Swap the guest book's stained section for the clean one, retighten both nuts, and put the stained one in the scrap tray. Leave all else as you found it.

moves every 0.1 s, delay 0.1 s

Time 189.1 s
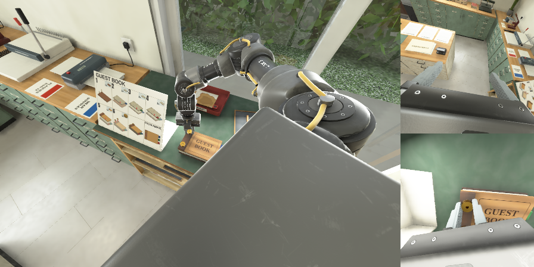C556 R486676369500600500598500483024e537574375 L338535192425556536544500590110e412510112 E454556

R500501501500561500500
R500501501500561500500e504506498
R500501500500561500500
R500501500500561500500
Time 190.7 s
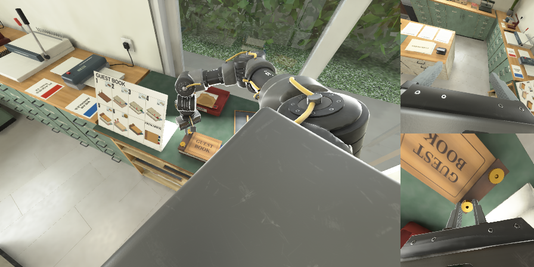C556 R486676370500600500414500449024e542584371 L338535192425556536544500590110e412510112 E454556

R500501500500469500500
R500500500500454500500
R500499500500444500500e496491503
R500500500500442500500
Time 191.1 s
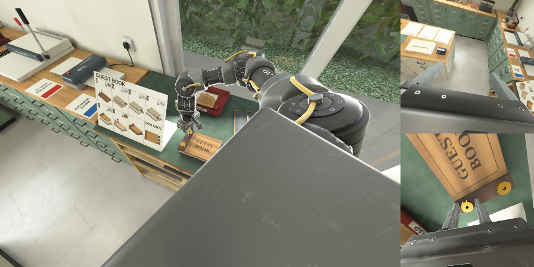C556 R486677369500600500444500417035e542584371 L338535192425556536544500590110e412510112 E454556

R500500500500442500500
R500500500500443500500
R500499500500442500500e496491503
R500499500500442500500
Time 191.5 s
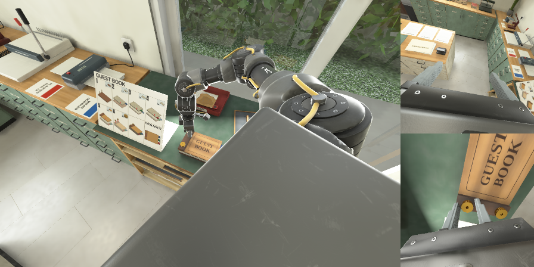C556 R486677370500600500517500402035e540581373 L338535192425556536544500590110e412510112 E454556

R500500500500442500500
R500500500500443500500
R500500500500443500500e496490503
R500499500500442500500
